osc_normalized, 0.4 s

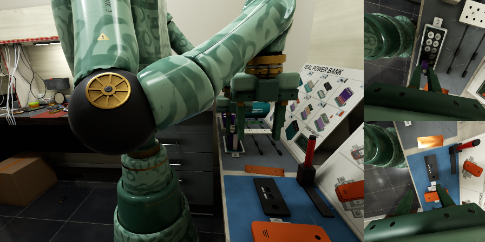R 315 -289 176, 0 0 -100, 99 -13 0, 57. L 326 -39 77, -1 1 -100, 99 -12 -1, 17. Base. Camera 173 -648 338, -3 94 -33, 100 1 -6

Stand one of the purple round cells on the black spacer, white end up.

[0.000, 0.000, 0.000, 0.000, 0.000, 0.000, -0.04, -0.002, 0.002, -0.033, 0.000, 0.000, 0.000, 0.87, 0.000, 0.000, 0.000]
